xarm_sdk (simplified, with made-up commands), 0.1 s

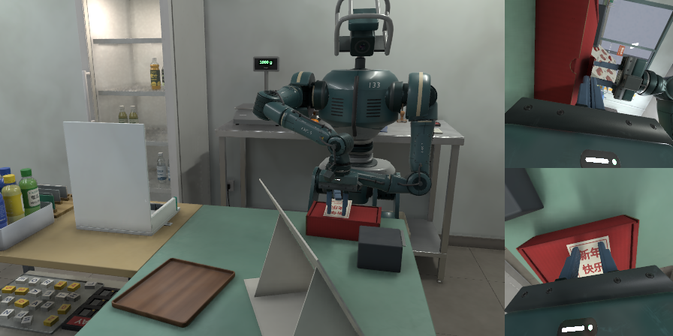R 475 -8 82, -1 -2 -100, 2 -100 2, 34. L 377 -17 85, 96 22 -16, 17 0 99, 0. Base. Camera 1738 147 559, -91 -31 -26, -32 95 -1
right.set_servo_cartesian([474.8, -8.1, 82.1, 179.0, 0.6, 1.0])
right.set_gripper_position(260)
left.set_servo_cartesian([377.3, -16.7, 85.0, 99.3, -2.1, 102.8])
left.set_gripper_position(2)
base.move(0.0, 0.0, 0.0)

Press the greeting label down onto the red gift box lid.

right.set_servo_cartesian([474.4, -9.0, 74.1, 179.2, 0.5, 1.1])
left.set_servo_cartesian([377.1, -16.6, 85.0, 99.3, -2.1, 102.8])
left.set_gripper_position(3)
base.move(0.1, 0.1, 0.0)
